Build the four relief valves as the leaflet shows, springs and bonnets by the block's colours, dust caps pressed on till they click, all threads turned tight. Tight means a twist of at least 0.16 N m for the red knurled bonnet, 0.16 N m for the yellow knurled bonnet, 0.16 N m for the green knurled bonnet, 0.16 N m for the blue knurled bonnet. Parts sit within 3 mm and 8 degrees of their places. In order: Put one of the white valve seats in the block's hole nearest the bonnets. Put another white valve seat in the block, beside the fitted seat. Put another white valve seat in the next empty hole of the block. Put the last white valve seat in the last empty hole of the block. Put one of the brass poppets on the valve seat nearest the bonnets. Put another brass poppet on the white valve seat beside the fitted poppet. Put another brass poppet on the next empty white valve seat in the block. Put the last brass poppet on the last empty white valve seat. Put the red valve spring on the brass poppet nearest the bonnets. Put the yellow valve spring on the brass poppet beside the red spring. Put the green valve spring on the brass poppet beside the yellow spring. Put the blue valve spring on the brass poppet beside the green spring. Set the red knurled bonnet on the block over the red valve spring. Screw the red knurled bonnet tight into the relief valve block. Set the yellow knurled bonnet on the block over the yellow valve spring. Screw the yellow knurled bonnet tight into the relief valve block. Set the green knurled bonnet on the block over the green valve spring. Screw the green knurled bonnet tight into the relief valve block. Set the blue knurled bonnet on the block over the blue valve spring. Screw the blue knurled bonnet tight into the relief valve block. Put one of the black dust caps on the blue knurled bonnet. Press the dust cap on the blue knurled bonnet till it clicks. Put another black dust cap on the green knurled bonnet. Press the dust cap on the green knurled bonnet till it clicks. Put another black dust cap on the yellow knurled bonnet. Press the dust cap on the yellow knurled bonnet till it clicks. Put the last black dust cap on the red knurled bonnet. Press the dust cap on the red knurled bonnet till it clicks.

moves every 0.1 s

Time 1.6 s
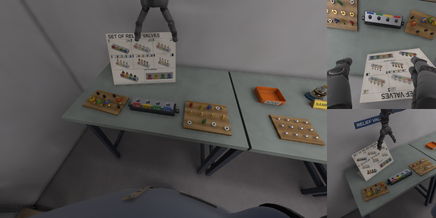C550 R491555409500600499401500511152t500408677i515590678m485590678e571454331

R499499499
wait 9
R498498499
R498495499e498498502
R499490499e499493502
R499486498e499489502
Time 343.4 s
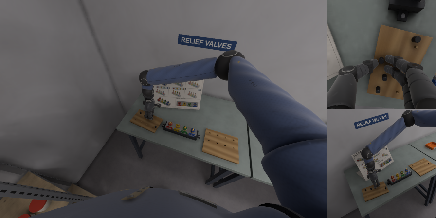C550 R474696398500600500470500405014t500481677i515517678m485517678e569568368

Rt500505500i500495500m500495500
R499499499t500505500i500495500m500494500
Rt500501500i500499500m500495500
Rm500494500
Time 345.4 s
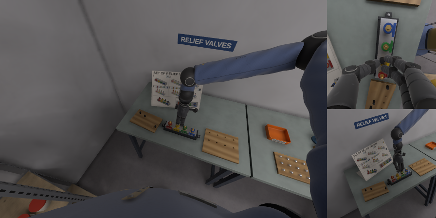C550 R532675368499600501470501405004t500486677i515516679m485509677e626546351

R546495475e546494471
R539499479
R528503485
R518506490500500499500
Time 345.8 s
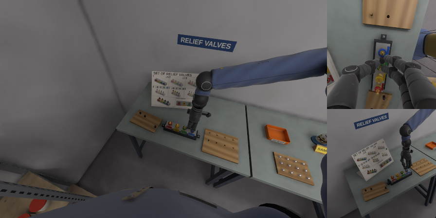C550 R547675361499600500470500405004t500486677i515516679m485509677e642545341

R509507494
R503505497
R500502498
hold
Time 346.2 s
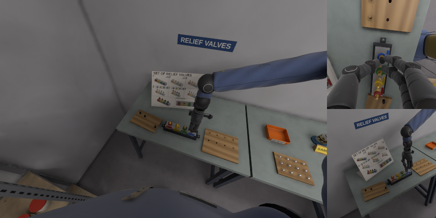C550 R549678360500600500470500405004t500486677i515516679m485509677e645546339

hold
R499499499t500502499i500494498
hold
hold
hold
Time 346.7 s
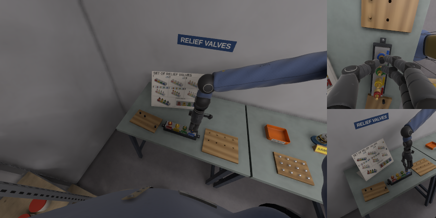C550 R549678360500600500470500405005t500485677i515515679m485509677e645547339

hold
R498500500
R497501501
R498501501
R499501500
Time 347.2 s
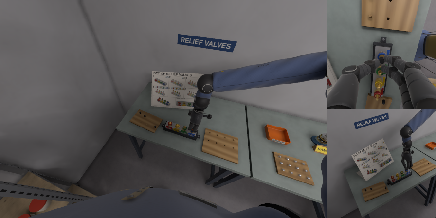C550 R549678360500600500470500405005t500485677i515515679m485509677e644547340

R499502499
R499503499
R499504499
R499504499
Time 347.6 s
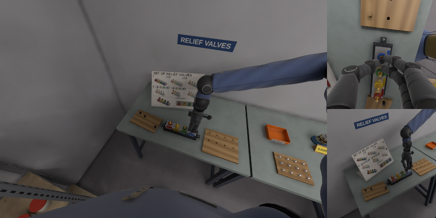C550 R549680360500600500470500405005t500485677i515515679m485509677e644548340

R499504500
R499503500
hold
hold
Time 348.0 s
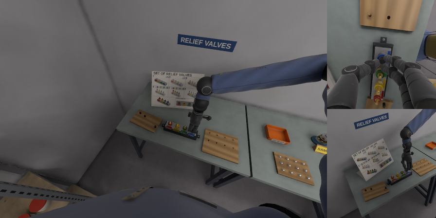C550 R549682360500600500470500405005t500485677i515515679m485509677e644550340

Ri500495498
Rt500501499i500498499
Rt500499500i500501500
Rt500498500i500502500m500502500
Rt500497500i500503500m500504500
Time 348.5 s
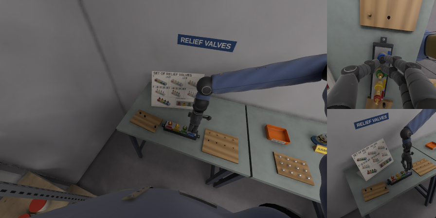C550 R549682360500600500470500405007t500484677i515516679m485510677e644550340

Rt500496500i500504500m500505500
Rt500495500i500505500m500508501
Ri500502500
Ri500500499m500505500
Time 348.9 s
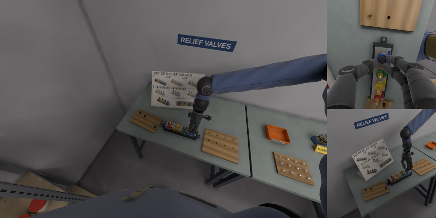C550 R549682360500600500470500405018t500479677i515521679m485517678e644550340

hold
hold
R498496499m500501500
R498493499t500501499
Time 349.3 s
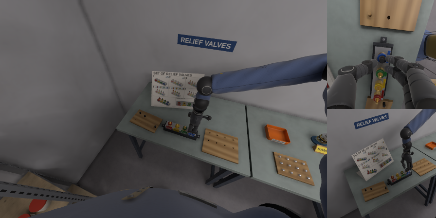C550 R549681360500600500470500405019t500478677i515520678m485519678e644549340

R499489499
R499486499
R499487495
R499492489e503495497
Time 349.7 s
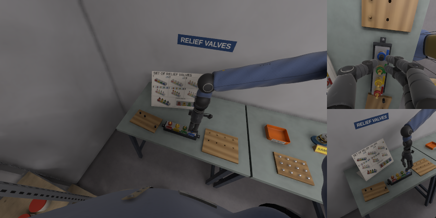C550 R549676359500600500470500405018t500479676i515520678m485520678e645546339

R498497486e502498498
R498500485
R498502489
R499505494
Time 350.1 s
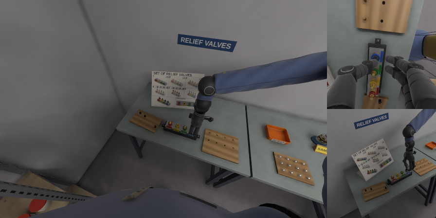C550 R549677354500600500470500405018t500479676i515520678m485520678e645546339

R499506498
R499506499
R498506499t500499501
R498508499
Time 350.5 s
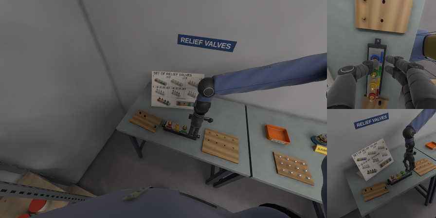C550 R549679355501600501470501405016t500481675i515520678m485520678e645548339

R499509499t500497502
Rt500496503
Rt500495503
Rt500494504
Rt500493504
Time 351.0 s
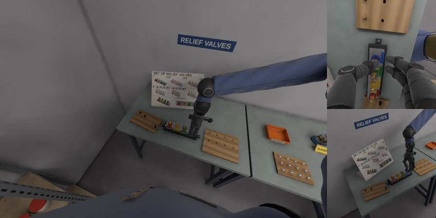C550 R549679355501600502470502405015t500482675i515520678m485520678e645548340

R497502498t500492505
R496494498t500491505
R486488505
R470484514t500497501e477491517
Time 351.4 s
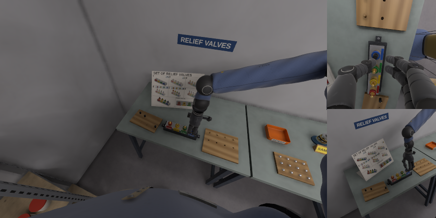C550 R545676356500600501470501405023t500474679i515520678m485520678e643547340

R456489520499500500500t500503498e462492527
R447500524t500504497
R444508526
R444510527t500502499
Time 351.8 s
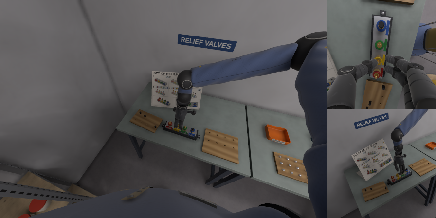C550 R524677367501600499470500405019t500478677i515520678m485520678e624547353

R445511527e449513525
R445511527e448511523
R444511526
R444511526
